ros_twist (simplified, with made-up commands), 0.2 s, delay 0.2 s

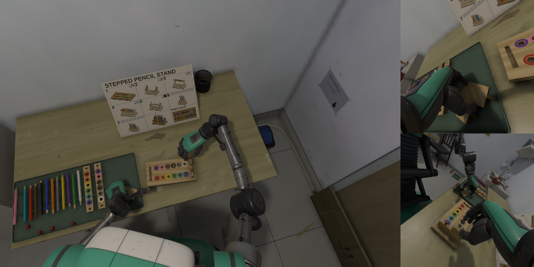R 519 -71 880, -15 11 -98, -41 90 16, 24, tips 16 27 124, 21 66 125, 4 67 125, -13 67 122, -28 69 109. L 373 220 768, 1 1 -100, -83 -55 -1, 33, tips 15 -11 124, 14 -75 125, 7 -44 69, -9 -40 61, -21 -39 55. Base. Camera 116 -125 1937, 44 1 -90, 5 -100 1

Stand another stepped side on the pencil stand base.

right_twist: {linear: {x: -0.011, y: 0.092, z: 0.069}, angular: {x: 0.07, y: -0.02, z: -0.36}}
right_gripper: {position: 0.019}
right_thumb: {thumb_x: -0.003, thumb_y: 0.015, thumb_z: 0.000}
right_index: {index_x: 0.001, index_y: -0.008, index_z: -0.003}
right_middle: {middle_x: 0.000, middle_y: -0.005, middle_z: -0.003}
right_ring: {ring_x: 0.000, ring_y: 0.000, ring_z: 0.000}
right_little: {little_x: 0.000, little_y: -0.006, little_z: 0.000}
left_twist: {linear: {x: 0.000, y: 0.001, z: 0.026}, angular: {x: 0.00, y: 0.00, z: 0.00}}
left_gripper: {position: 0.018}
left_thumb: {thumb_x: 0.000, thumb_y: 0.000, thumb_z: 0.000}
left_index: {index_x: 0.000, index_y: 0.000, index_z: 0.000}
left_middle: {middle_x: 0.000, middle_y: 0.000, middle_z: -0.005}
left_ring: {ring_x: -0.005, ring_y: 0.001, ring_z: -0.007}
left_little: {little_x: -0.001, little_y: -0.003, little_z: -0.005}
cmd_vel: {linear: {x: 0.000, y: 0.000}, angular: {z: 0.00}}
